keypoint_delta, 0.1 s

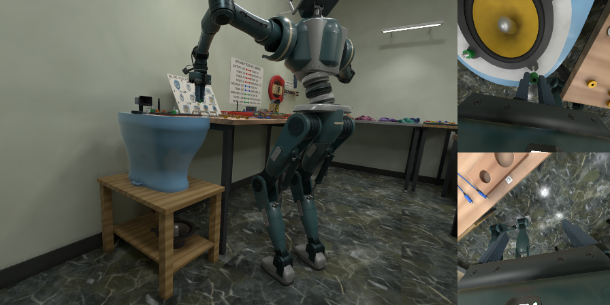R 485 -177 1612, 0 100 -1, 86 0 51, 110. L -144 -44 1145, 0 100 0, 60 0 80, 17. Base. Camera 846, 1 18 98, 100 -5 0

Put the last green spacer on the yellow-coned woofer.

R500500500500500500500500500 L500503500490501486510501514 B500500500
